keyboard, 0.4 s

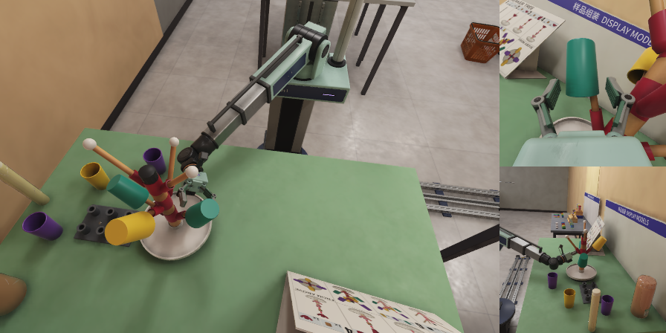R -134 648 319, 28 -29 -91, -85 -52 -10, 78. Base. Camera 815, 2 82 58, 100 -2 0

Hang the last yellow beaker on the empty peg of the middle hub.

> a41 f5 w74 i4 e7 l6
